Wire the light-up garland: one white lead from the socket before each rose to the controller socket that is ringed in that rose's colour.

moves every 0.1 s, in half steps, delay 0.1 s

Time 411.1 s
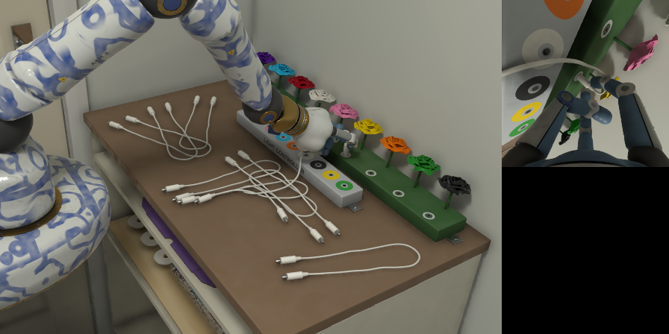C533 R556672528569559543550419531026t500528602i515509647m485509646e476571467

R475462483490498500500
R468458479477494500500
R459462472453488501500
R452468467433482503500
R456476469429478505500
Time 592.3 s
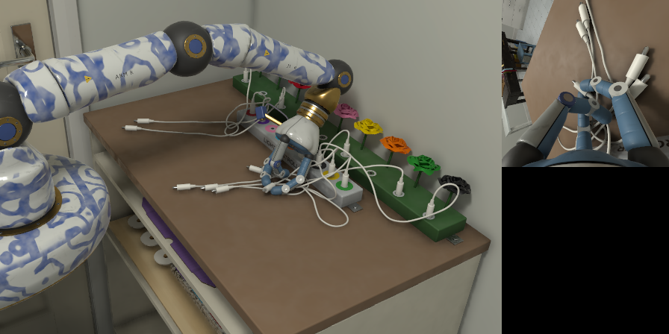C533 R519682506450569448548572551017t500528602i506496640m486504646e478613509

Ri512507503m492505499
Ri512507502m490506499
Ri512508503m494505501
Ri503505503m501503502
Rt500500499i498504503m504502503
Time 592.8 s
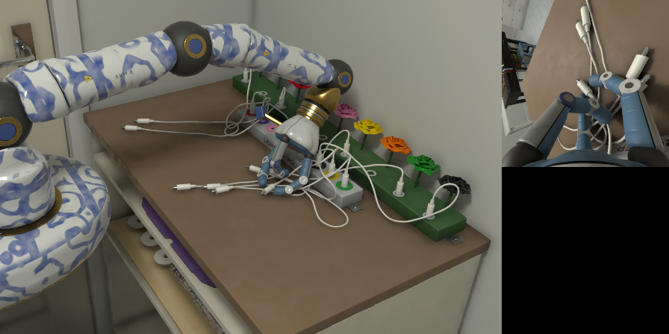C533 R519682506451569448548572551030t500528602i519505643m480506644e478613509

Ri496503503
Rm507504503
Rm509506502
Rt500500501m510509502
Rm508511500
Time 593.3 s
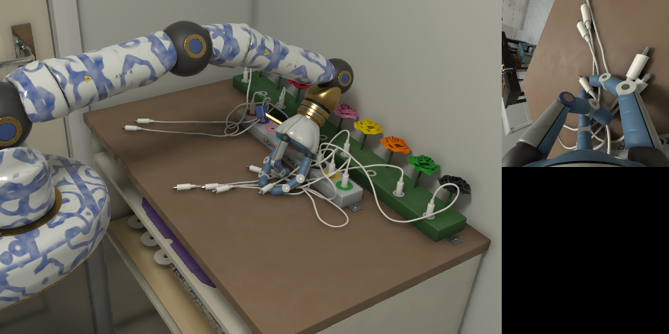C533 R519682506451570448548572551024t500528601i517506646m487505647e478613509

Rm503514500
R499504502500500500500m497515499
Ri496504500m495513498
Ri495505500m493511499
Ri495506500m488510502
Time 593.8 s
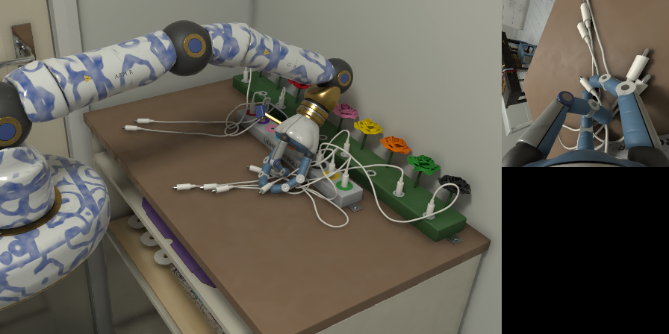C533 R519682506451569448548572550024t500528602i516507646m489510643e478613509

R503494500i496507500m484508505
R503484500i498507500m486504506
R502476501i502502500m492497504
R502472507i503497500m501492502
R502478510i503496501m508494500
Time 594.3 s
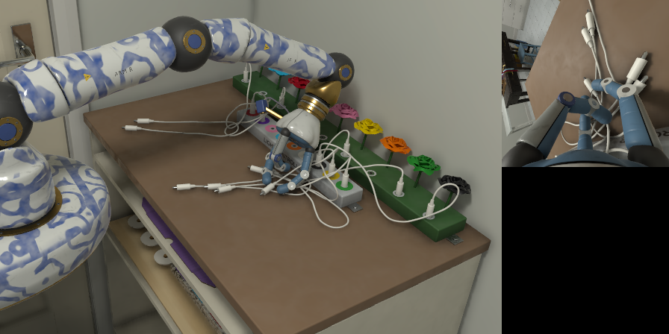C533 R519678506451570448548572551033t500528602i513512646m475512648e478611509

R502488507m509498499
hold
Ri500499500
R500500500m502500499
Ri497498500m504498499
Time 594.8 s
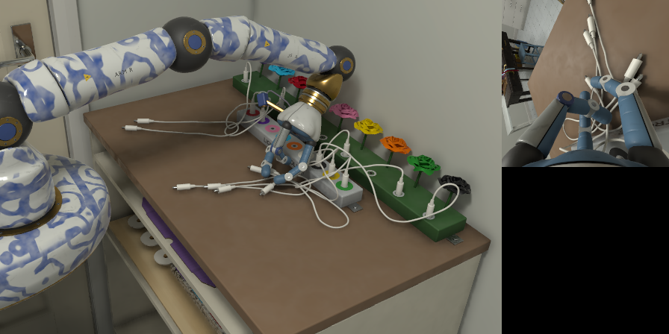C533 R519676508451570448548572551027t500528602i515509647m484508647e478611509

hold
hold
hold
hold
hold
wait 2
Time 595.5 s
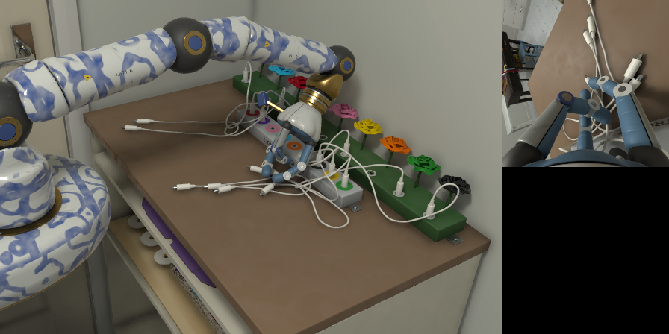C533 R519676508451569448548572551021t500528602i512507647m488507646e478611509

hold
R500500497501500498500
R496502492508496493500
R494504485512492489500
R495516491510492490500
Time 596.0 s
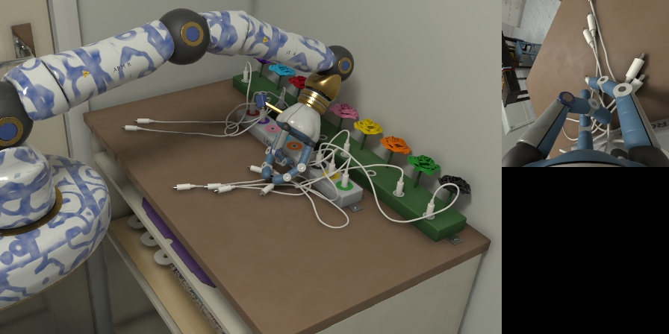C533 R519677506453573449549569554021t500528602i512507647m488506646e477607510

R500528497
R503530503
R502522501
R500512500i499500500m501501500
Ri498502500m502503501
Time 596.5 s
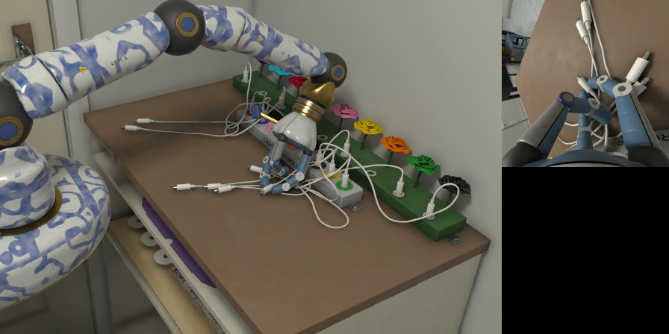C533 R519682506457576450549565557021t500528602i513505646m487505646e475604511

Ri497504500m503506501
Ri496507501m504508502
Ri496509501m504510501
Ri495510501m505512501
hold
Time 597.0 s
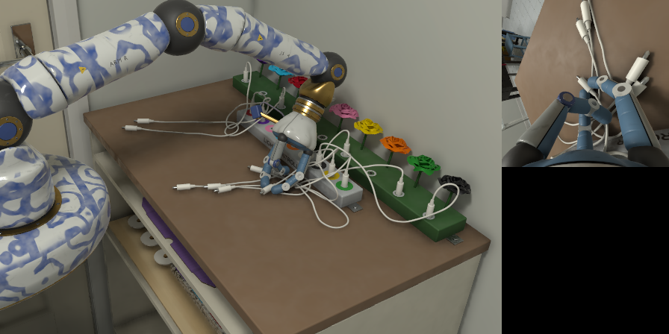C533 R519682506457576450550565557021t500528602i513506647m488506647e475604511

hold
Ri495498499m505498499
Ri482490489m517490489
Ri482491489m517491489
Ri484496490m516496490
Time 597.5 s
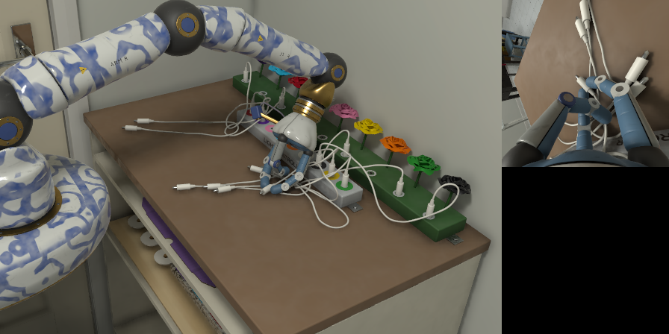C533 R519682506457576450550565557018t500528602i511501646m489501646e475604511

Ri485500493m515500493
Rm515501493
hold
hold
hold
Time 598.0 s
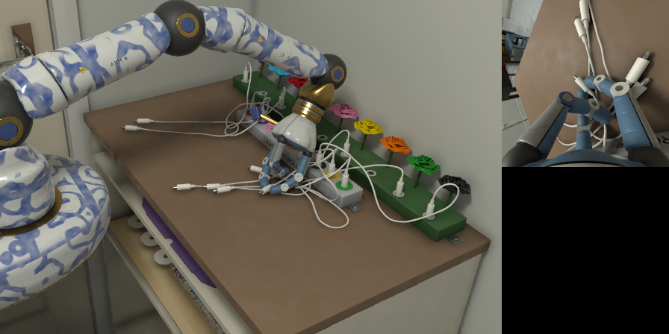C533 R519683506457576450549566557018t500528602i511501645m489501645e475604511

hold
Ri488499495m512499495
Rt500500499i481495488m519495488
hold
hold
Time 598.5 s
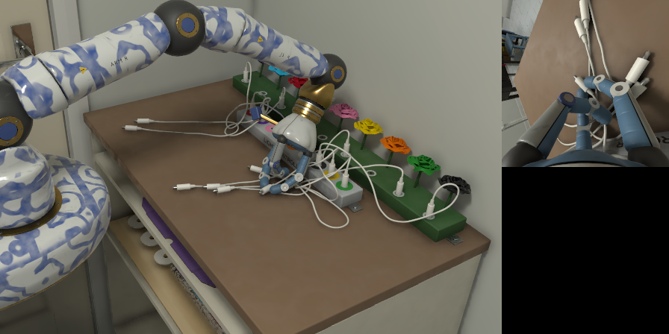C533 R519683506457576450549565557017t500528602i511500645m489500645e475604511

R500500500i482498490m518498490
hold
Rt500500501
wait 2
R503476500501500498500
R507450501503502493500
R518426499512504476500
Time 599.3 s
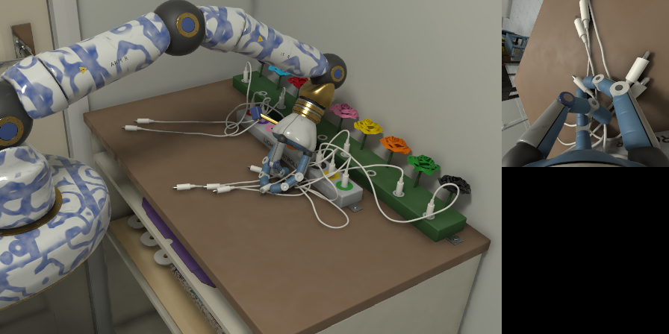C533 R519681506457576451550565557017t500528602i511498644m489499644e475603511

R531414500520506462500
R542422498527508450500
R550440499533510444500
R552456499535512441500
R552466499537512442500e443416469
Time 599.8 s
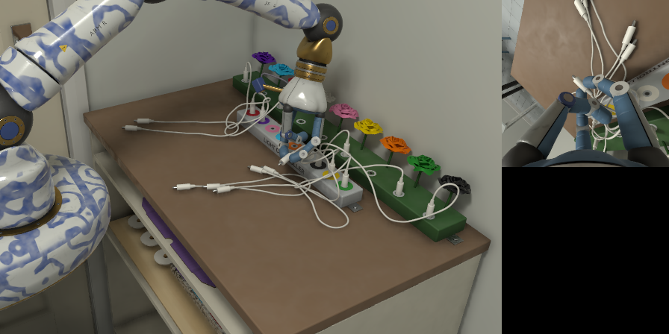C533 R529663506485594469571532563018t500528602i511498644m489499644e464577506

R551476500538512443500e448430466
R553482502541512443500e460440457
R556488501544510446500e473450447
R557492503543510447500
R552498503538508456500
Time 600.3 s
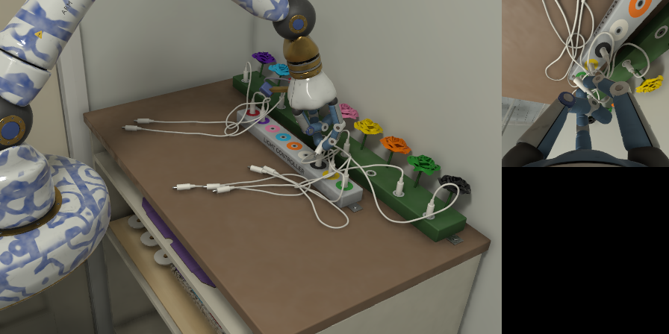C533 R544657507533594502579471555017t500528602i511498644m489499644e453559496

R543502504532506464500
R540508504528504469500
R542516508527504470500
R549522509525504472500
R556524514527504473500e584560377
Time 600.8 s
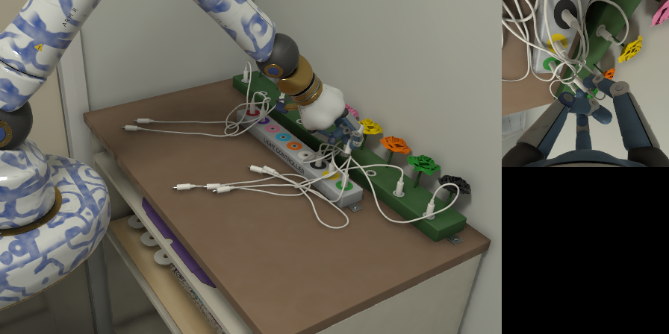C533 R557658509562575522566435537017t500528602i511498644m489499644e460557475

R552526519526502477500e574568408
R542530521518500484500e557562449
R527526514509500492500e537546476
R512516507
hold
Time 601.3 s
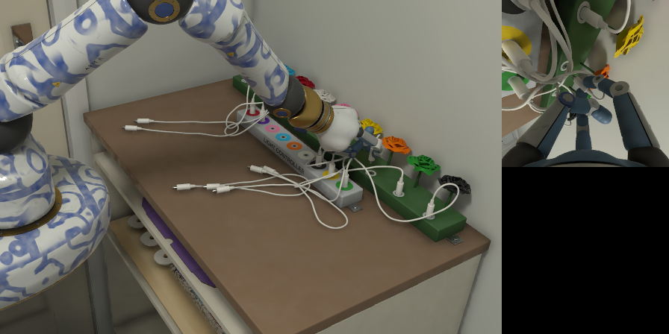C533 R568664512574560530555420524017t500528602i511498644m489499644e476570458

hold
hold
R502506501503498500500
R502510501504498498500
R502516501
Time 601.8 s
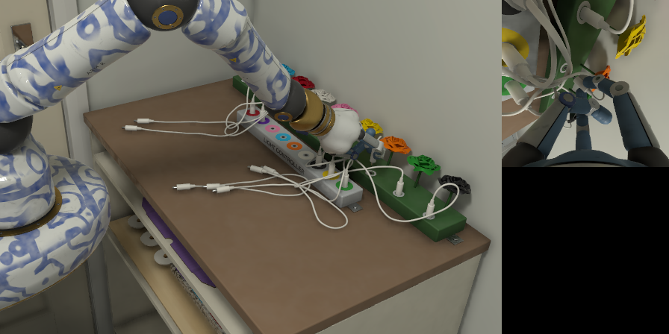C533 R569666513574559532554419523018t500528602i511498644m489499644e477572456

R499520502503500500500
R500518500
R500516500
R500512500
R498510499
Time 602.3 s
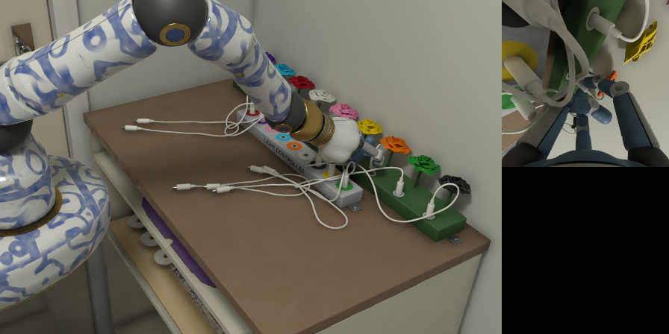C533 R569670513574558533554419522017t500528602i511498644m489499644e479576454

R498510499
R497512500
R497514500
R498516499
hold
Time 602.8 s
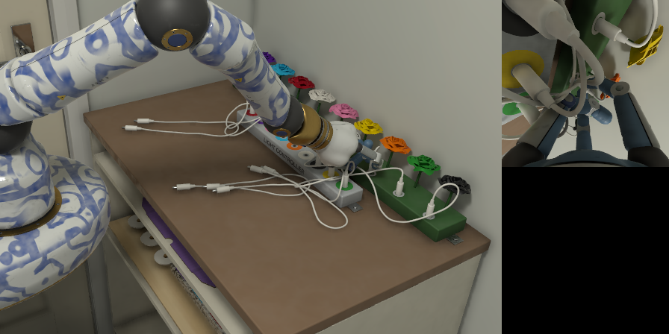C533 R568672513575558533553418522017t500528602i511500644m489501644e480577453

hold
hold
hold
hold
Rt500500499i509505499m491505499
hold
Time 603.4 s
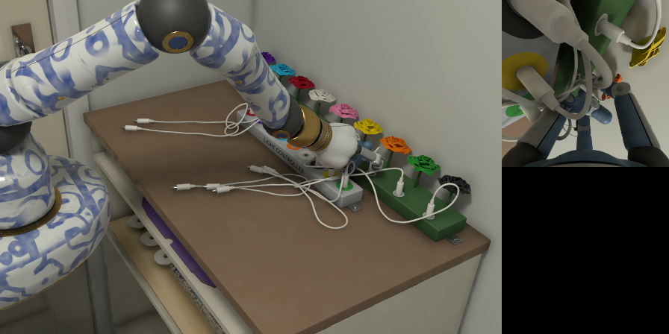C533 R568672513575557533553418522017t500528602i511502644m489503645e481578453

Ri509505498m490505498
Ri507504501m494504501
Rt500500501i500502503m501502503
Ri497501503m504500503
Ri496501503m505499502
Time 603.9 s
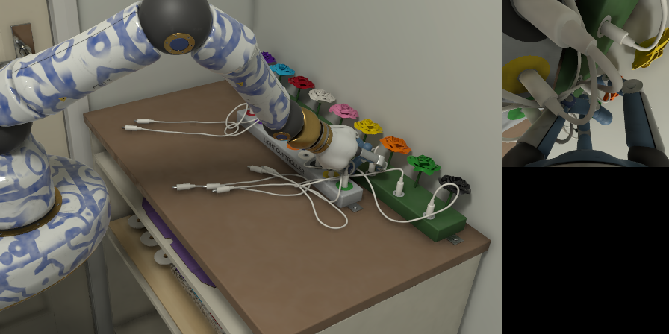C533 R568674513575558533554419522032t500528601i520507644m480509644e481578453

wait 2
Rm501500500
hold
Ri500501500
R498498499
R496488499
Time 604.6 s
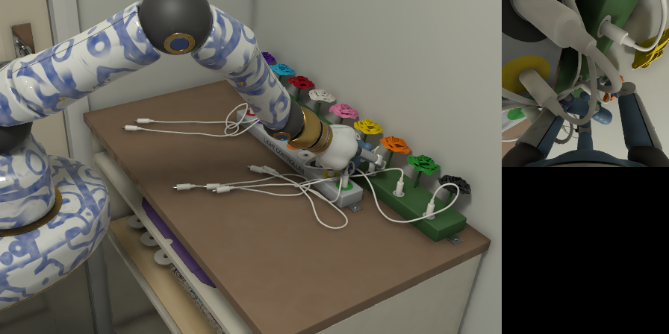C533 R568674513574558533554419522026t500529602i515508646m484508646e481578453

R493478497
R493476497
R495482496
R497490497
hold
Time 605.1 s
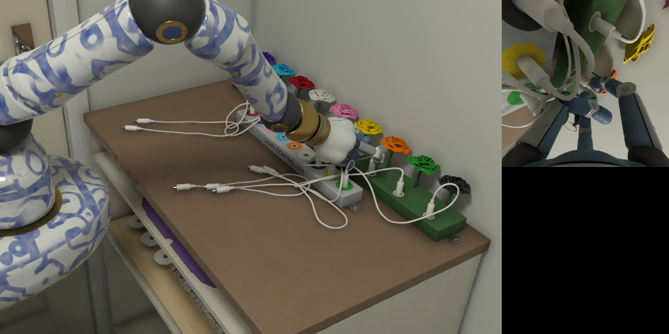C533 R567669512575558533554418522026t500529602i515509646m484508646e478574453

R500500500
hold
hold
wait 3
Ri487493496m513493496
Ri481489488m519490488
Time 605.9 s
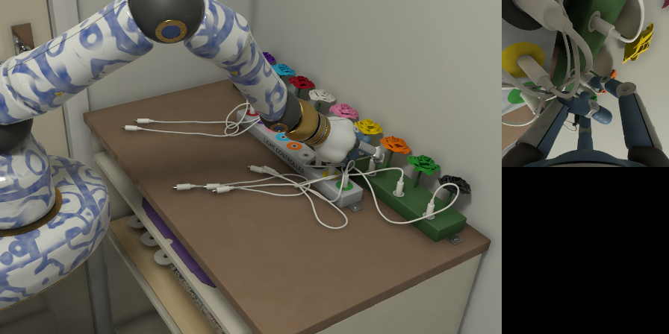C533 R567669512575558533554418522026t500529602i515509646m484508646e478574453

Ri481489487m519490487
Ri482490486m518491486
R500502500i481493486m519494486
Ri480495486m520495486
hold
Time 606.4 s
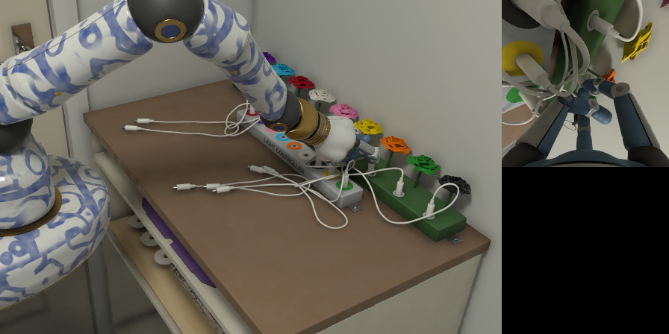C533 R567668512575558533553418522013t500528602i507500642m493500642e478574453

Rt500500499
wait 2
R500508500
R502512501
R502516501
R500518503
R499520502
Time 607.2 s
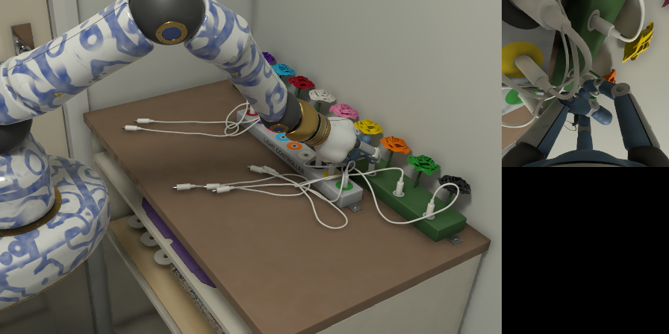C533 R567669512575557533553418521012t500528601i507502642m493502642e479575453

R500522500
R500524500t500500501
R500520500t500499500
Rt500500499
R500518500
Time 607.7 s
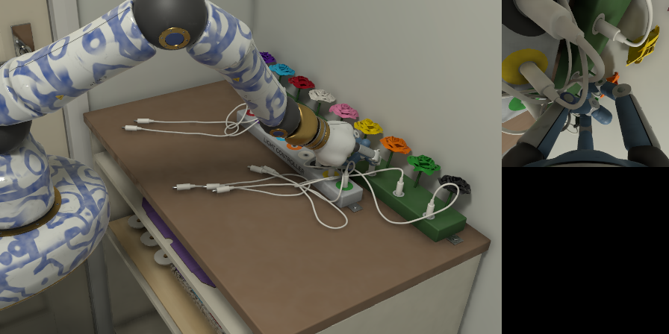C533 R567671512575557533552418521014t500528602i507505642m493505642e480576453

hold
Rt500500501
Ri497499497m503499497
Rt500500502i509505499m491505499
Ri510504499m490504499
Ri510504498m490503498
Ri510504501m490504501
